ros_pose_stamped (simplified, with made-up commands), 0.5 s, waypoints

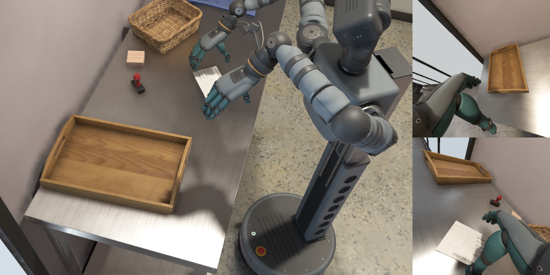R 296 -419 84, 1 19 -98, 100 5 2, 96, tips 15 -18 119, 21 109 122, 4 110 123, -13 112 118, -28 110 98. L 406 -11 351, 0 0 -100, -100 0 0, 96, tips 15 12 123, 21 -106 124, 4 -106 125, -13 -107 122, -28 -104 102. Camera 749 701 1252, -23 -55 -80, -95 31 5
right_pose: {position: {x: 0.2955, y: -0.4186, z: 0.0838}, orientation: {x: -0.684, y: -0.724, z: -0.074, w: 0.060}}
right_gripper: {position: 0.0960}
right_thumb: {thumb_x: 0.0149, thumb_y: -0.0180, thumb_z: 0.1190}
right_index: {index_x: 0.0210, index_y: 0.1087, index_z: 0.1220}
right_middle: {middle_x: 0.0039, middle_y: 0.1104, middle_z: 0.1225}
right_ring: {ring_x: -0.0125, ring_y: 0.1125, ring_z: 0.1182}
right_little: {little_x: -0.0284, little_y: 0.1101, little_z: 0.0980}
left_pose: {position: {x: 0.4060, y: -0.0107, z: 0.3511}, orientation: {x: 0.707, y: -0.707, z: -0.001, w: 0.000}}
left_gripper: {position: 0.0960}
left_thumb: {thumb_x: 0.0150, thumb_y: 0.0120, thumb_z: 0.1231}
left_index: {index_x: 0.0211, index_y: -0.1056, index_z: 0.1242}
left_middle: {middle_x: 0.0040, middle_y: -0.1062, middle_z: 0.1253}
left_ring: {ring_x: -0.0126, ring_y: -0.1069, ring_z: 0.1215}
left_little: {little_x: -0.0282, little_y: -0.1044, little_z: 0.1022}

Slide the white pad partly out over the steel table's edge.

right_pose: {position: {x: 0.2947, y: -0.4213, z: 0.0418}, orientation: {x: -0.678, y: -0.726, z: -0.089, w: 0.069}}
right_thumb: {thumb_x: 0.0148, thumb_y: -0.0177, thumb_z: 0.1198}
right_index: {index_x: 0.0210, index_y: 0.1112, index_z: 0.1212}
right_middle: {middle_x: 0.0039, middle_y: 0.1118, middle_z: 0.1225}
right_ring: {ring_x: -0.0126, ring_y: 0.1123, ring_z: 0.1182}
right_little: {little_x: -0.0284, little_y: 0.1099, little_z: 0.0981}
left_pose: {position: {x: 0.4059, y: -0.0105, z: 0.3511}, orientation: {x: 0.707, y: -0.707, z: -0.001, w: 0.000}}
